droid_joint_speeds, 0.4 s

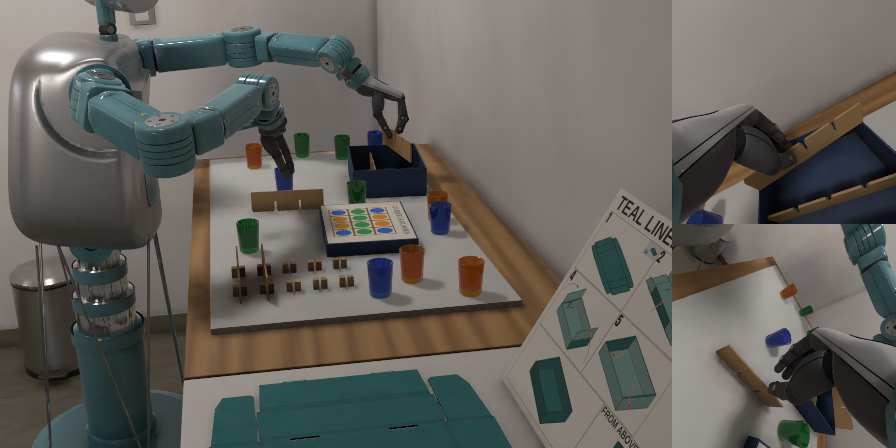R joints 84 67 -71 127 92 -57 -32, 436 -184 100, 30 -2 -95, 8 100 0, 15, tips 15 31 124, 21 61 125, 4 62 126. L joints 103 3 -94 54 66 -57 68, 700 -20 124, 7 -25 -97, -100 -8 -6, 0, tips 15 -39 124, 20 -53 125, 4 -53 125. Torso joints 266. Base. Camera 317 -1926 613, 12 93 -34, 99 -14 -3

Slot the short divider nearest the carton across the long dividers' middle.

[-0.04, 0.00, -0.02, 0.00, -0.04, 0.03, -0.01, 0.84, 0.000, 0.000, 0.000, 0.000, 0.000, 0.000, 0.000, 0.000, 0.000, -0.02, -0.01, -0.02, 0.00, -0.02, 0.02, -0.01, 1.00, 0.000, 0.000, 0.000, 0.000, 0.000, 0.000, 0.000, 0.000, 0.000, 0.000, 0.000, 0.000, 0.000]
